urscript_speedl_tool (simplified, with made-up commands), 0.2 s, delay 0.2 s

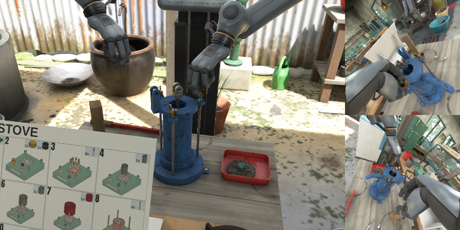R -160 345 886, 1 100 0, 69 0 -72, 23, tips 17 27 124, 25 67 125, 6 67 124, -13 41 66. L 85 413 832, 1 100 -2, 73 1 68, 8, tips 17 -36 123, 25 -61 124, 6 -59 124, -14 -43 57. Base. Camera 685, 0 51 86, 100 0 0

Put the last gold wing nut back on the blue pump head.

right: speedl(in_tool([0.000, 0.000, 0.000, 0.00, 0.00, 0.00]), a=5)
right: rq_move(194)
right: set_thumb([0.000, 0.000, 0.000])
right: set_index([0.000, 0.000, 0.000])
right: set_middle([0.000, 0.000, 0.000])
right: set_ring([0.000, 0.000, 0.000])
left: speedl(in_tool([0.000, -0.001, 0.020, 0.00, 0.00, 0.00]), a=5)
left: rq_move(255)
left: set_thumb([0.000, 0.000, 0.000])
left: set_index([0.000, 0.000, 0.000])
left: set_middle([0.000, 0.000, 0.000])
left: set_ring([0.000, 0.000, 0.000])
set_base([0.000, 0.000, 0.00])
